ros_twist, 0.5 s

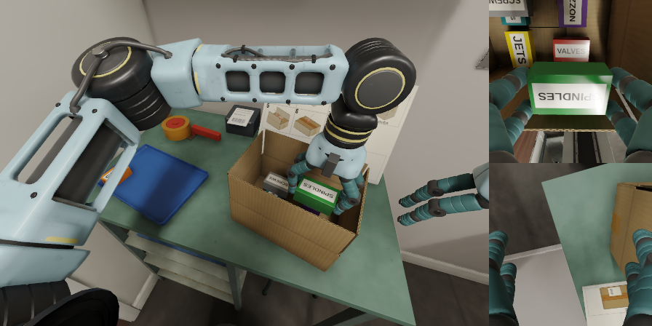R 353 -232 238, 0 0 -100, 23 97 0, 112, tips 18 -66 131, 19 66 131, -19 66 131, -19 -66 131. L 395 -41 197, -1 1 -100, -23 -97 -1, 69, tips 19 42 131, 19 -44 131, -19 -44 131, -19 42 131. Base. Head 18 46. Camera 131 22 514, 66 22 -71, 31 -95 0

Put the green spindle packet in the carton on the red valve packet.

right_twist: {linear: {x: 0.000, y: 0.000, z: 0.000}, angular: {x: 0.00, y: 0.00, z: 0.00}}
right_gripper: {position: 0.112}
right_thumb: {thumb_x: 0.000, thumb_y: 0.000, thumb_z: 0.000}
right_index: {index_x: 0.000, index_y: 0.000, index_z: 0.000}
right_middle: {middle_x: 0.000, middle_y: 0.000, middle_z: 0.000}
right_ring: {ring_x: 0.000, ring_y: 0.000, ring_z: 0.000}
left_twist: {linear: {x: -0.001, y: 0.001, z: -0.179}, angular: {x: 0.00, y: 0.00, z: 0.00}}
left_gripper: {position: 0.054}
left_thumb: {thumb_x: 0.000, thumb_y: 0.000, thumb_z: 0.000}
left_index: {index_x: 0.000, index_y: 0.000, index_z: 0.000}
left_middle: {middle_x: 0.000, middle_y: 0.000, middle_z: 0.000}
left_ring: {ring_x: 0.000, ring_y: 0.000, ring_z: 0.000}
cmd_vel: {linear: {x: 0.000, y: 0.000}, angular: {z: 0.000}}
head: {pan: 0.00, tilt: 0.00}
